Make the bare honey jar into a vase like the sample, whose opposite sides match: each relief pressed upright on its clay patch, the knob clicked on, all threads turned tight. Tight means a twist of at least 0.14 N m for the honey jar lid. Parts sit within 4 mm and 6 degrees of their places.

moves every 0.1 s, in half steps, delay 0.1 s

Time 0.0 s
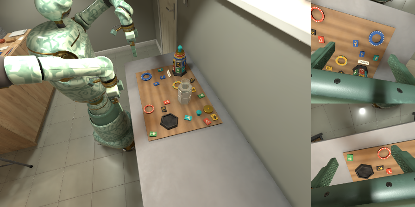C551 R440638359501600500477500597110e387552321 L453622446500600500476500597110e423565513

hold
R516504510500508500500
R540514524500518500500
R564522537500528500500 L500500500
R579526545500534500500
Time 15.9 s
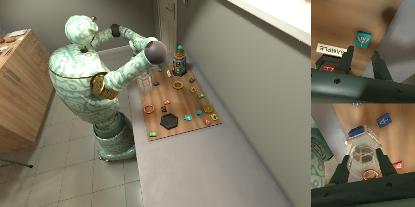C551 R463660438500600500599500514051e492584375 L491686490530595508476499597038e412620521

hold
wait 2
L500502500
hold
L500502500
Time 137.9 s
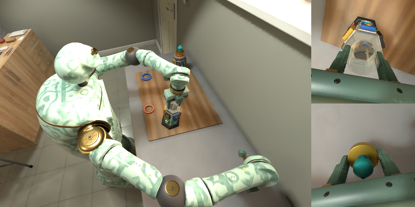C551 R568687272500600500599500517058e497625259 L506658360490599504594509532052e461606408

L472506506496500486500
L478506502498500492500
L486504500498500496500
hold
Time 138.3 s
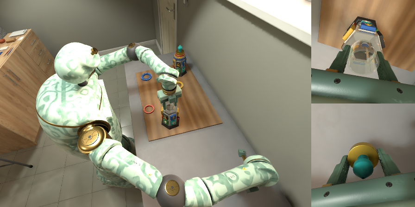C551 R568687272500600500599500517058e497625259 L502659361499600501595500533052e461607420

L496502500
hold
L496502500502502500500
hold
hold
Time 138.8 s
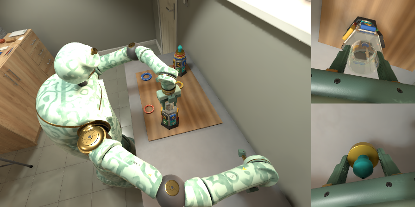C551 R568687272500600500599500517058e497625259 L502659361500600500595500532052e461608421

L498504500502500500526
hold
hold
L498500500
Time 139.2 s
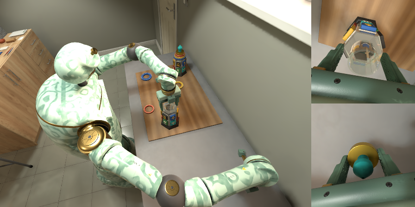C551 R568687272500600500599500517058e497625259 L501660361500600501595500532078e461608421

L498490500
L498448500
L498408506500502500500
L486414536500510500500
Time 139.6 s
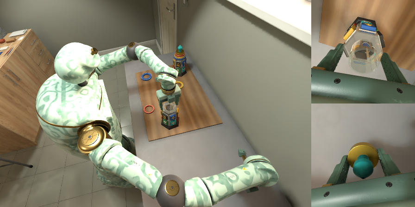C551 R568687272500600500599500517058e497625259 L501659361500600501595500532078e460605421

L473450570500520500500
L461488602498522502500
L455510619498518502500e463512622
L451524625500516502500e453522625
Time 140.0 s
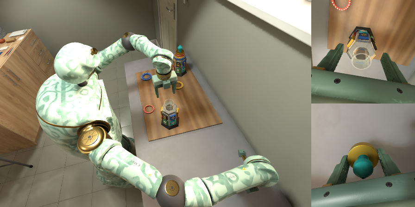C551 R568687272500600500599500517058e497625259 L498644371500600501597499523078e455597433

L451530625502514502500
L451534625502512502500
L451538623500512502500
L451540623500512502500
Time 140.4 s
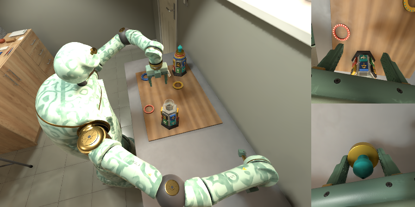C551 R568687272500600500599500517058e497625259 L489649397500600500599500512078e444602458

L453544623500512502500
L453546621500512502500
L453548621500512500500
L453548619502512500500
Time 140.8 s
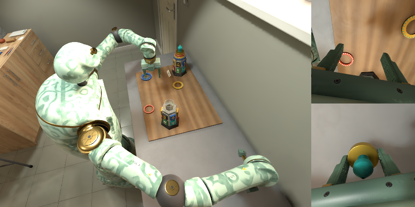C551 R568687272500600500599500517058e497625259 L479659425500600500600500502078e426608476

L453550617502512500500
L455554615500512502500
L457558612500512502500
L457564610502514500500
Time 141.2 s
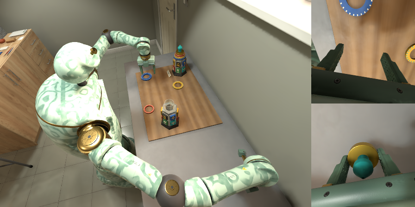C551 R568687272500600500599500517058e497625259 L470668447500600500600500495078e406614486

L459568602502516500500
L469562578500518500500
L481552548500516500500
L492530522502510500500
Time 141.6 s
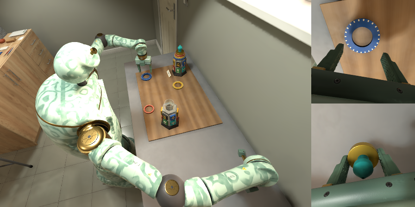C551 R568687272500600500599500517058e497625259 L462681469500600499599500484078e392620489

L498510506
hold
hold
hold
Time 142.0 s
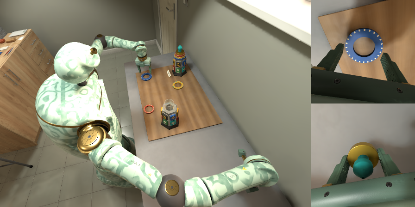C551 R568687272500600500599500517058e497625259 L461687474500600500597500478078e390622489

hold
L500498498
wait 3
L500506494498500498528
L502516490
L502530494
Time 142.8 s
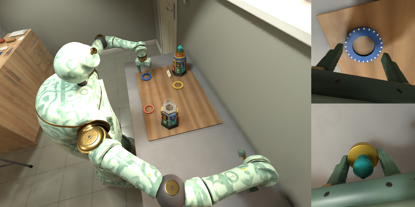C551 R568687272500600500599500517058e497625259 L461688473500600499597499478096e391622489

L500542498500500498500
L498540500
L498530500
L498516500
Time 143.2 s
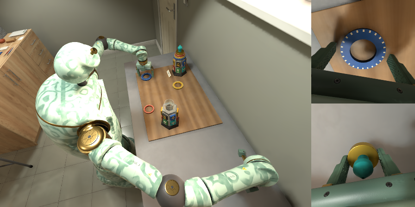C551 R568687272500600500599500517058e497625259 L461696472501600499597499478106e391625489

hold
hold
hold
L500498500500500500460
L500498500500500500460
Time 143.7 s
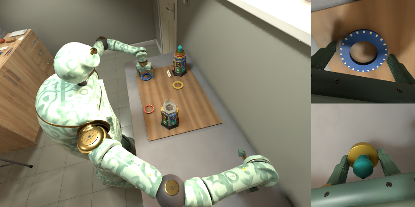C551 R568687272500600500599500517058e497625259 L461697472501600499597499478106e391625489

L500498498500500500460
L498498498500500500490
L500484500500500500490
L500456502500500500490
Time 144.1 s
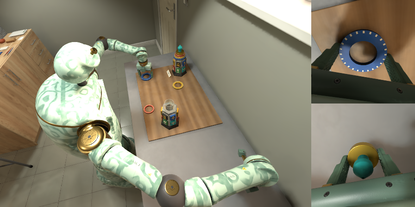C551 R568687272500600500599500517058e497625259 L461697472501600499597499478091e392625489

L506432486500500498500e500472500
L514422462498500496500e506468500
L523420434498500494500
L533424412498500494500
